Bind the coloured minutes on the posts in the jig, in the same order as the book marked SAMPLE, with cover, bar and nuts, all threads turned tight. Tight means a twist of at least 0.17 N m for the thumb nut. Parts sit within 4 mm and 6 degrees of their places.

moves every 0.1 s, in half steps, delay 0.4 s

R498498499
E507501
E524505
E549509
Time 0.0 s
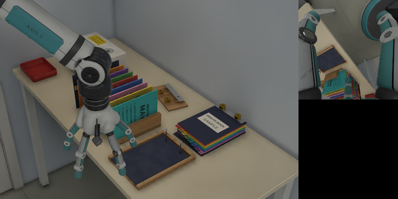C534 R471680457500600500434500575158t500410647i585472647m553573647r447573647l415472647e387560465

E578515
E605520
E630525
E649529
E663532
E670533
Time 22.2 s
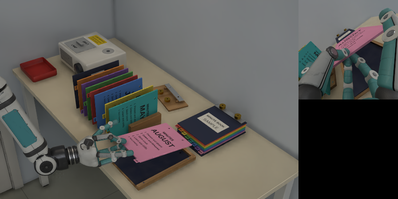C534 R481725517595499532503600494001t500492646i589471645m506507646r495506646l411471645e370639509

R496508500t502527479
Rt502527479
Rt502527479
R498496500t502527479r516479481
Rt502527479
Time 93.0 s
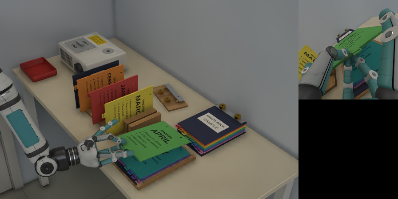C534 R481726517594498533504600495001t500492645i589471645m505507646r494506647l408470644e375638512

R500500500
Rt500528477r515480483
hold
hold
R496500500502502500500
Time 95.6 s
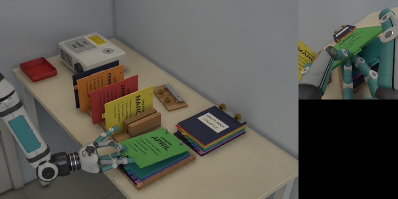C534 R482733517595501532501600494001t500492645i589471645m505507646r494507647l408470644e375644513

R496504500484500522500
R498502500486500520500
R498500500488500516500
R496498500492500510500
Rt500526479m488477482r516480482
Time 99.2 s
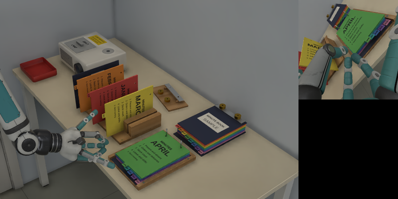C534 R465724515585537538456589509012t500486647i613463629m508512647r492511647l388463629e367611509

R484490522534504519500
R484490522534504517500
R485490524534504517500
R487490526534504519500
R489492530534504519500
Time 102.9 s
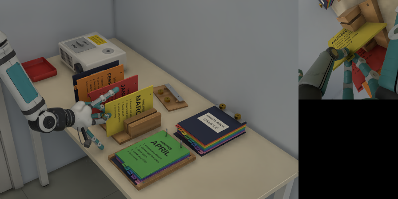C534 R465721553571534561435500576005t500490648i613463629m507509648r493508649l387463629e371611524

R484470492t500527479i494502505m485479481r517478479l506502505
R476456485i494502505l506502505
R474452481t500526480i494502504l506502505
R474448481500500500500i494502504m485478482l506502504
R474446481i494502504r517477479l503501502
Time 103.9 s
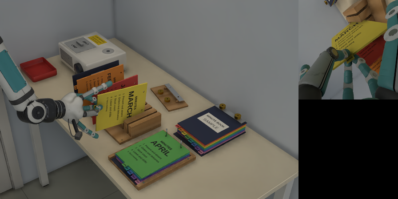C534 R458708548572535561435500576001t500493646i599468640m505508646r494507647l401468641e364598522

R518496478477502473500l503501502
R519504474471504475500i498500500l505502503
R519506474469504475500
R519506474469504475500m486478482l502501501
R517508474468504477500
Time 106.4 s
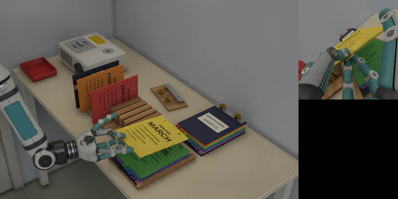C534 R480721519594501534498600503001t500492647i589471645m505507646r494507647l412471645e375633512

hold
R498498500502502496500
R498502500504504494500
R496502500
R496500500502502496500
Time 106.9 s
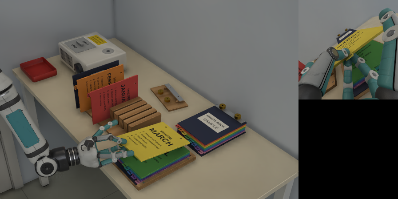C534 R481726517594498534504600495001t500492647i589471645m505507646r494507647l412471645e375638512

hold
hold
hold
hold
R498500500
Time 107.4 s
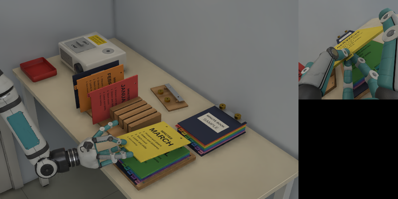C534 R481726517595495532507600497001t500492646i589471645m505507646r494507647l412471645e375640512

R498504500
R498508500
R498508500t499528478m489479484
R498510500
R498510500
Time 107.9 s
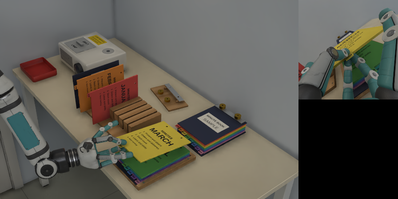C534 R481727517595494531507600497001t500492646i589471645m505507646r494507647l412471645e375641513

R498510500
R498508500
R496504500t499529477r515476479
hold
hold
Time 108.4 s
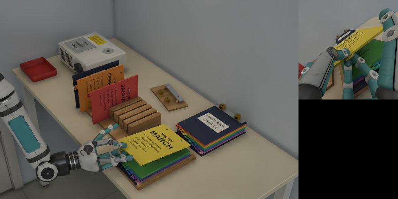C534 R482730517595494532507600497001t500492646i589471645m505507646r494507647l412471645e375644512

hold
R498498502
R498502502498500500500
R498504500498500502500
R500504500496500506500
R500502500494500510500
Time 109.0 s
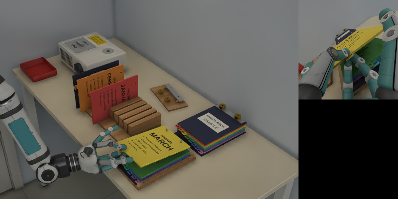C534 R481732517595494531507600497001t500492646i589471645m505507646r494507647l412471645e375646512

R498502502490500512500
R496504500488500516500
R496502500486500520500t499529477m490479485
R498500500483500524500
R498500502481498524500
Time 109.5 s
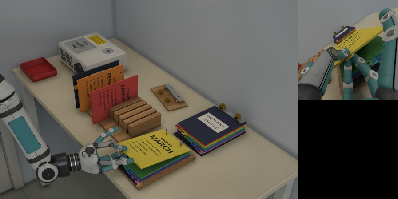C534 R482733517595500532502600494001t500492646i589471645m505507646r494507647l412471645e375644513

R498498502484498522500
R498498500486500520500t499527478m490477483r516476478
R498498500492500512500
R498498500496500504500
Rt499526479m491475482
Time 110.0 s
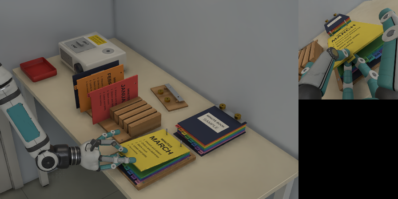C534 R482735517593522530484597480001t500493646i589471645m505508647r494507647l412471645e375633513

Rt499526479
Rt499520485m493481487r513481484
Rt500507496m498493497r505493496
Rt500499500m500501500r500501500
hold
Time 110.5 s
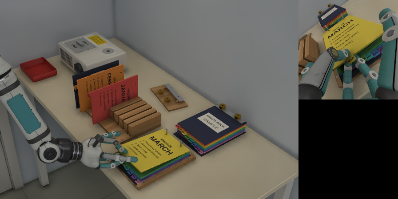C534 R482736517590532529475593473003t500493646i589471645m505509647r493508648l412471645e374628515

Rm501500499r500500499
Rt500500499m501500499r500500499
Rt500497499i503499499m502501499r499502499l497499499
Rt500496499m502502499r498503499
Rt500496500r497504499
Rt500499500m501501500
R496498500r497505501
R486498494r497505502
R476498485r497505503
R470492479
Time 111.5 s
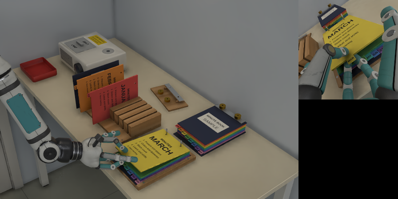C534 R482736517590532528475593473010t500488645i592470644m507512646r492509646l409470644e374628515

R467484475r500500501
R463464473502500500500r501498500
R461448475504500502500r502497499
R464450487514502508500t500500501i508497495m500499500l491497495
R470464503526502513500t500499501i513496492r502499499l487496492
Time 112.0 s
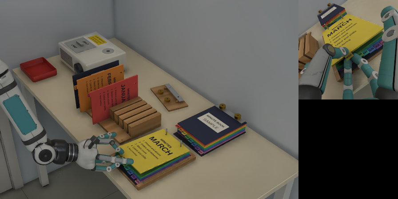C534 R478736514590532528475593473015t500488645i592470643m508513647r488514648l409470644e373626512

R476478513532502517500i515495490m500499500r502499499l487496492
R482486518534504517500t500499501i513496491l488497491
R486490520534504517500t500499501i509498493l491497493
R486490522532504517500l493498494
R486490522532504519500i503499497
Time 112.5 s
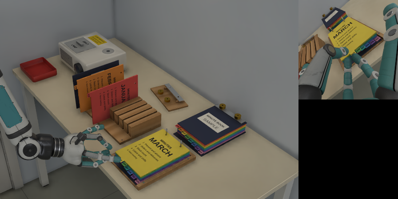C534 R468726510589534531470594483013t500488646i598468640m508512647r490512647l402468640e368614509

R486490522534502519500
R484490520534502517500l499500499
R484490520534504517500l499500499
R484490522534504517500
R484490522532504517500
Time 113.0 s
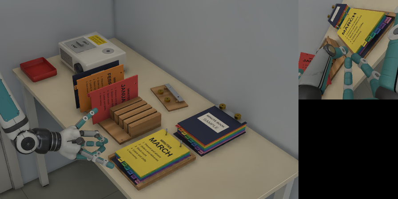C534 R464723516584538538454588513013t500486647i612464630m508512647r491512647l389464630e367610510

R484490522532502517500
R483490526534502517500
R477492538534502519500
R469494551532502521500
R461496569530500521500
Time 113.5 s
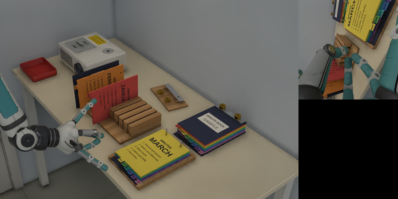C534 R461721521580538547443573538013t500486647i613463629m508512647r491512647l388464629e366608510

R454496585528498519500
R452496593522498518500
R450498595518496516500
R450500595518496516500
R450500595518496516500
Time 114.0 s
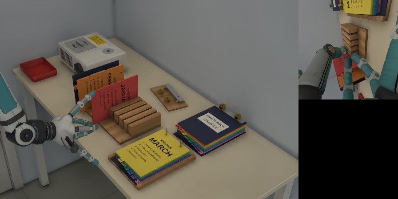C534 R453720534574536557433544559013t500486647i613463629m508512647r491512647l387464629e366605513

R450500595518496514500
R452500593516494514500
R454500589516494514500
R456498581514496514500
R465498565512498510500
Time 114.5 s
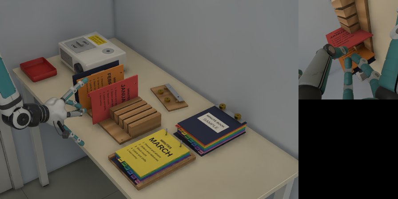C534 R440720560566536565426521564013t500486647i613463629m508512647r491512647l387464629e367601525

R473498545510498506500
R485500524506498504500
hold
hold
R498498498
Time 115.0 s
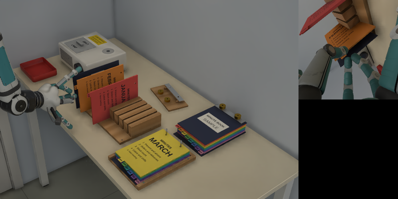C534 R429720582560535572422503563013t500486647i613463629m508512647r491512647l387464629e367599538

R498498500
R506500504
R514502508
R518502512
R522500514498500500500
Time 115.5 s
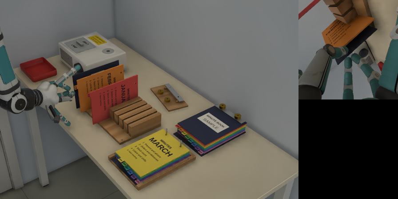C534 R427720585559534574422500562013t500486647i613463629m508512647r491512647l387464629e368600539

R520500514
R518500514
R514500512
R512498510
R506498506
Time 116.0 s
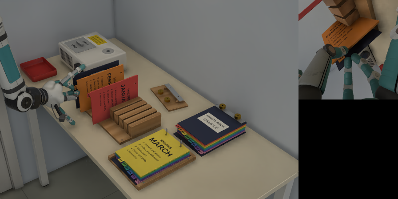C534 R432721589558535573422500562013t500486647i613463629m508512647r491512647l387464629e368601541

hold
hold
Rt500502500m499498500r501498500
Rt500506500m497495500r503496500
Rr503496500
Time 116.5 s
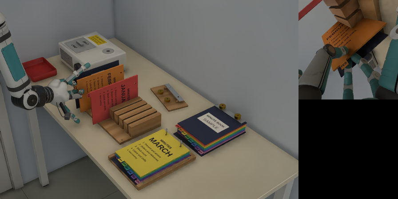C534 R435722591558535573422500562013t500486647i613463629m508512647r491512647l387464629e369602544

Rt500506500m497495500r504496500
Rt500500499m499499499r504495501
Rt500504498m498497498
Rt500514491i497501503m492489492r508490492l502501502
Rt500525483i494502505m486482485r513483483l504501504
R498496498t500530476i494502505m482477479r516479477l506502505
R490482494t500529478i494502505l506502505
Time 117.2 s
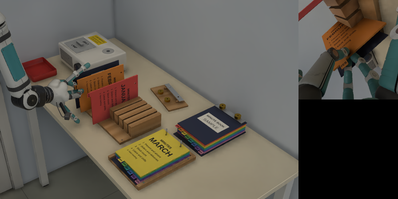C534 R435721591559535573422500562006t500490648i613463629m507509648r493509649l387464629e369602544

R480466488t500527479i494502505m484477480l506502505
R474454483i494502505l506502505
R474450481i494502504l506502504
R474448481i494502504l506502504
R474446483502500498500t500526480i494502504l507502504
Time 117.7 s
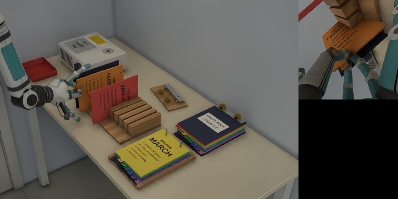C534 R435720591559535573422500562001t500493646i607465634m505508647r494507647l393465634e368601543

R480434486504498494500i493502504l507502504
R486420490508498490500i494502503l507502504
R494406498512500484500m485476479l507502504
R502398502514500480500i496502502r516478480
R510396498512500478500
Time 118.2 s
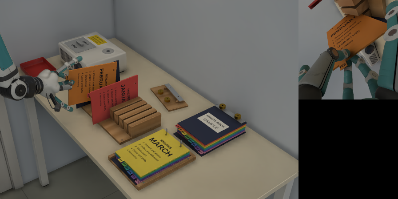C534 R428708586559535573422500563001t500493646i598468640m505508647r494508647l401468640e360589540

R516404488509500476500
R531442465497502474500
R545482443483506474500
R553504431475508475500
R554510429473508475500
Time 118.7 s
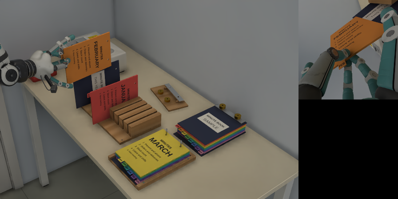C534 R428683585563520576422506563001t500493646i591471644m505508646r494507647l410471645e348577539

R552512429473510475500
R552510429473510475500t499527479i499500500r516480481l501500500
R552510429473510475500
R552510429473508475500
R550510429473508475500
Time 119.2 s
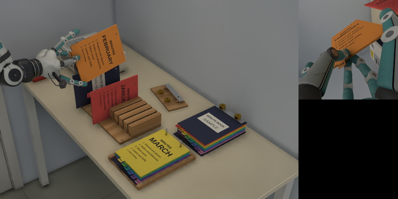C534 R439676573569516571428530563001t500493646i590471645m505508646r494507647l410471645e348577533

R549510431473510475500t499527479m485477480r516480482
R551510431473510475500t499528478
R551510431470510477500t499528478r516481482
R549512431472510477500t498528478
R547516433473510475500t498528478
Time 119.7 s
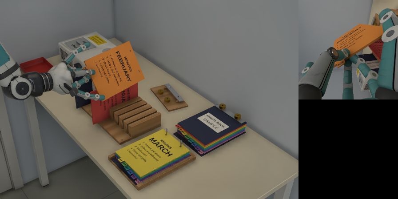C534 R454680553577517561443560556001t500493646i589471645m505507646r494507647l411471645e354583526

R543530439473510475500t498528478r516481483
R537544449473510475500t498528478
R529564459473508475500t498528478
R521580466473508475500t498528478
R515594474473510475500t498528478r515481483
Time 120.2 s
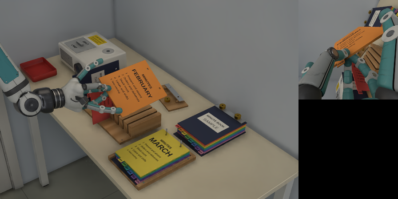C534 R470684532586513549465586538001t500492646i589471645m504507646r494507647l411471645e360593519

R512598480473510475500t498528478
R510594484474508477500t498528478
R508586484478508482500t498528478
R506570486482506484500t498528478
R504550492486504488500t498528478r515482484
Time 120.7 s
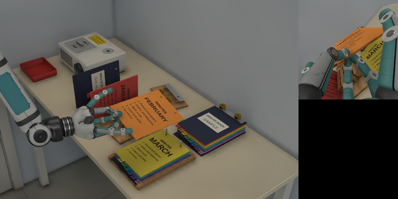C534 R478703521592505540488598515001t500492646i589471645m504507646r494507647l411471645e370613513

R500524496t498529478
R498504500498502498500t498529478
Rt497529477
Rt497529477
R498498500t497529477
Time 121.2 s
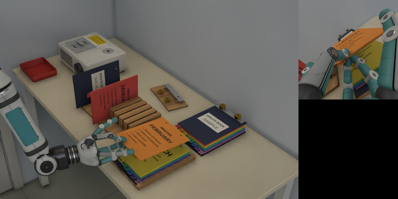C534 R481724517594498535503600497001t500492646i589471645m504507646r494507647l411471645e375637512

R498500500500500498500t497529477
R498502498498500496500t497529477
R498502500t497529477
Rt497529477r515483485
Rt497529476m485478481r516483484
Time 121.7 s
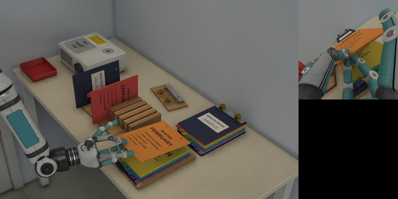C534 R482726517594497534504600495001t500492647i589471645m504507646r494507647l411471645e375638512

Rt497529476r515483484
Rt497529476r516483484
Rt497529476
Rt497529477r515483485
Rt497529477
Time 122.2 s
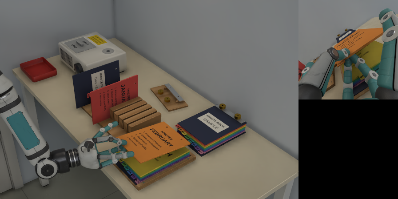C534 R482727517594497534506600494001t500492647i589471645m504507646r494507647l411471645e375640512

R498498500t497529477
R498502500t497529476
R498506500t497529476m485477480
R498510500t497529477r515484485
R498510500t497529477m484477480
R496510500t497529477
R498506500t497529476m485478481r516484485
R498502500t497529476
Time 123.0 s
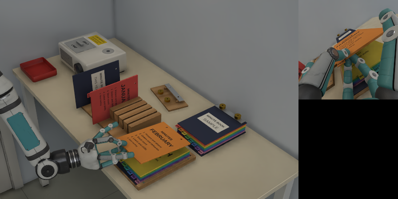C534 R482728517594497534506600494001t500492646i589471645m504508646r494507647l411471645e375641512

Rt497529476
Rt497529476
Rt497529476
Rt497529476m485477480
R498500500t497529476r516485486
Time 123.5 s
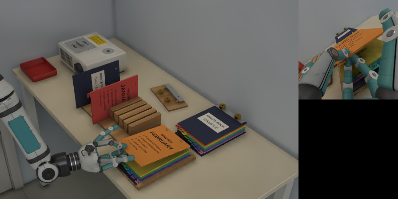C534 R482730517594496534506600494001t500492646i589471645m504508646r494507647l411471645e375644512

R498502500500500500500t497529476
R498502500498500502500t497529476
R498502502496500504500t497529476
R498504502494500508500t497529476m484477479
R498504500492500512500t497529476
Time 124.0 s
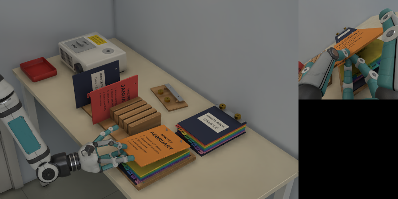C534 R482731517594497534506600494001t500492646i589471645m504508646r494507647l411471645e375644512

R498502498488500516500t497529477
R496502500486500520500t497529477
R496500500484500522500t497529477
R496502500483500524500t497528477m483476478r516485486
R498502500484500522500t497528477r517485486
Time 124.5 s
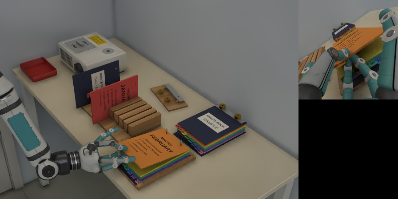C534 R482733517594506534498599488001t500493646i589471645m504508646r494507647l411471645e375641512

R498502500486500518500t497528478m483475477
R498500500492500510500t497527478
Rt497526480m486475479r517478479
Rt497525480
Rt497526480m484474477r519478478
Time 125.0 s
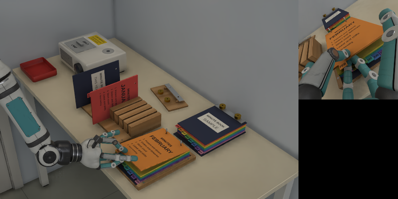C534 R482734517590529531479594474001t500494646i589471645m504509647r493508648l411471645e374630513

Rt498520486m488480484r515483485
Rt499507496m495493496r505494496
Rt500499500m500501500r500501500
hold
Rt500500499m500500499r500501499
Rt500500499m500500499r500501499
Rt500498499m501502499r498503499
Rt500496499r497505500
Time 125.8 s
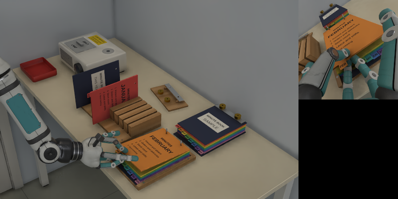C534 R482735517590532531476593472005t500492646i589471645m504511648r492508648l411471645e374628514

hold
Rr496506502
R496500500t500500501m500501500
R486500492r496507503
R474498483t500501500r496507503
R468492477r497507503
